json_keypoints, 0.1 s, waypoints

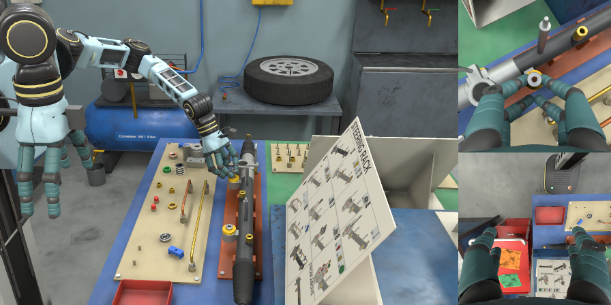R 308 -361 411, 0 0 -100, 0 100 0, 112, tips 19 -66 131, 19 66 131, -19 66 131, -19 -66 131. L 522 232 80, 42 -25 -87, -50 -87 1, 10, tips 18 13 131, 19 -14 131, -19 -8 128, -19 7 128. Base. Camera 594 -893 757, -5 88 -47, 100 6 0
{"right": {"points": [308.5, -361.5, 531.1, 308.2, -427.2, 411.0, 308.3, -295.5, 411.2], "thumb": [18.6, -65.8, 131.2], "index": [18.6, 65.7, 131.2], "middle": [-18.6, 65.7, 131.2], "ring": [-18.6, -65.7, 131.2]}, "left": {"points": [471.5, 261.8, 184.6, 514.4, 219.0, 79.9, 529.3, 245.1, 79.6], "thumb": [18.4, 12.7, 130.8], "index": [18.6, -13.6, 130.7], "middle": [-18.6, -8.4, 128.5], "ring": [-18.6, 7.0, 128.4]}, "base": [0.0, 0.0, 0.000]}

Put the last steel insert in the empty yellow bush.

{"right": {"points": [308.3, -361.5, 531.1, 308.2, -427.3, 411.0, 308.2, -295.6, 411.1]}, "left": {"points": [471.2, 262.3, 185.0, 509.7, 210.9, 80.7, 534.0, 253.4, 80.2], "thumb": [18.4, 21.8, 130.8], "index": [18.6, -22.6, 130.7], "middle": [-18.6, -19.5, 130.5], "ring": [-18.6, 20.3, 130.4]}, "base": [0.1, -0.4, 0.000]}
